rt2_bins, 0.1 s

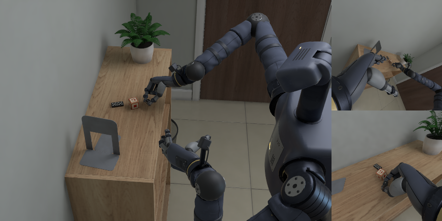R 558 -323 39, 48 48 -73, 71 -71 0, 4, tips 16 34 124, 16 60 126, 7 45 63, -10 43 56, -22 42 51. L 394 87 262, -19 -95 -23, -98 17 11, 96, tips 15 12 123, 21 -106 124, 4 -106 125, -13 -107 122, -28 -104 102. Camera 376 990 1150, 6 -75 -66, -100 -9 0

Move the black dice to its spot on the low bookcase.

0 128 128 128 128 128 128 255 128 126 129 128 131 129 128 128 128 128 128 128 128 128 128 128 128 128 128 128 128 0 128 128 128 128 128 128 128 128 128 128 128 128 128 128 128
